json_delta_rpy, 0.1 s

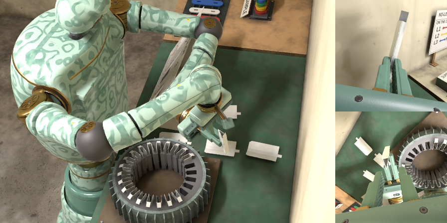R 525 -109 383, 4 26 -97, -43 -87 -25, 26. L 526 -69 278, 90 -44 -5, -44 -86 -25, 6. Base. Camera 824 -1024 1448, -30 63 -72, 93 37 -6

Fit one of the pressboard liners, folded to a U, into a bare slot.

{"right": {"position": {"x": 1.1, "y": -0.8, "z": -0.3}, "rotation": {"roll": 0.1, "pitch": -0.1, "yaw": -0.3}}, "left": {"position": {"x": -0.1, "y": -0.8, "z": 0.6}, "rotation": {"roll": -0.1, "pitch": -0.3, "yaw": -0.1}}}
